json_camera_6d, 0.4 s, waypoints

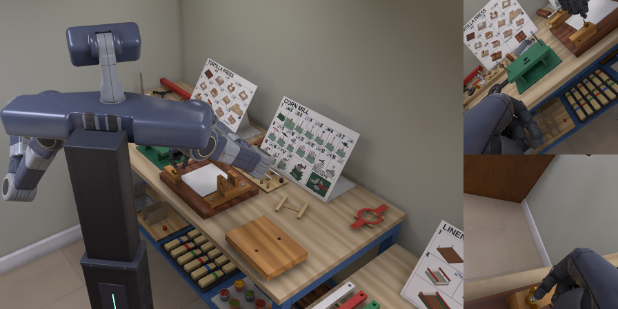R -209 45 1873, -2 84 55, -99 -8 9, 6, tips 15 32 124, 16 62 126, 6 44 74, -10 40 66, -22 39 60. L -645 -29 1804, -1 84 54, -79 33 -52, 9, tips 18 -30 107, 18 -64 108, 7 -44 74, -10 -40 66, -21 -39 60. Base. Camera 1172, 1 -84 -54
{"right": {"position": [-0.209, 0.045, 1.873], "rotation": [-0.119, 0.540, -0.833, -0.993, -0.079, 0.090], "gripper": 0.006, "thumb": [0.015, 0.032, 0.124], "index": [0.016, 0.062, 0.126], "middle": [0.006, 0.044, 0.074], "ring": [-0.010, 0.040, 0.066], "little": [-0.022, 0.039, 0.060]}, "left": {"position": [-0.645, -0.029, 1.804], "rotation": [0.615, 0.434, -0.658, -0.788, 0.327, -0.522], "gripper": 0.009, "thumb": [0.018, -0.030, 0.107], "index": [0.018, -0.064, 0.108], "middle": [0.007, -0.044, 0.074], "ring": [-0.010, -0.040, 0.066], "little": [-0.021, -0.039, 0.060]}, "base": [0.000, 0.000, 0.000]}

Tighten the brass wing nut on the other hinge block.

{"right": {"position": [-0.214, 0.044, 1.875], "rotation": [0.332, 0.516, -0.790, -0.943, 0.166, -0.288], "gripper": 0.006, "thumb": [0.015, 0.031, 0.124], "index": [0.015, 0.063, 0.126], "middle": [0.006, 0.044, 0.074], "ring": [-0.010, 0.040, 0.066], "little": [-0.021, 0.039, 0.060]}, "left": {"position": [-0.645, -0.029, 1.804], "rotation": [0.616, 0.433, -0.658, -0.788, 0.326, -0.522], "gripper": 0.009, "thumb": [0.018, -0.030, 0.107], "index": [0.018, -0.064, 0.108], "middle": [0.007, -0.044, 0.074], "ring": [-0.010, -0.040, 0.066], "little": [-0.021, -0.039, 0.059]}, "base": [0.000, 0.000, 0.000]}
